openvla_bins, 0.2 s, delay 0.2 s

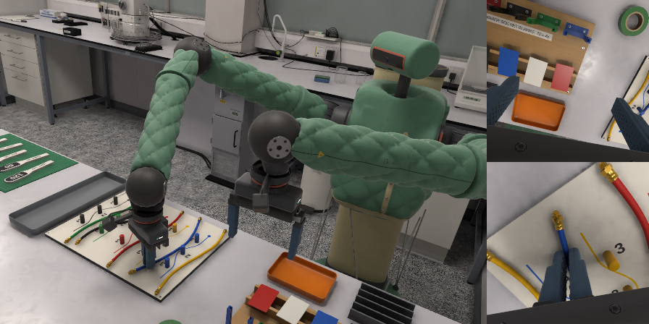R -229 241 925, -8 89 44, -64 -38 66, 6. L 34 146 711, -8 90 44, -89 -26 37, 110. Camera 653, 8 -90 -44

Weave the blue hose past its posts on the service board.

137 94 125 128 111 120 0 129 127 128 128 128 128 255
